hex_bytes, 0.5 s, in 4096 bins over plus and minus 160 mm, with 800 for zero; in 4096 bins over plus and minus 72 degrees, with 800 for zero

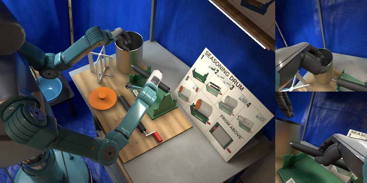R 80 1104 896, -11 80 59, 62 -41 67, 21, tips 15 28 124, 20 64 125, 3 64 125. L -33 1006 1014, 53 85 1, -8 7 -99, 30, tips 15 -24 125, 21 -69 125, 4 -69 125. Base. Camera 1234, 1 80 60, 100 -1 0

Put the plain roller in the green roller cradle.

6C292B81C7597D08A7EF7800800800800800800800800800800800800800800800AF7800800800800800800800800800800800800
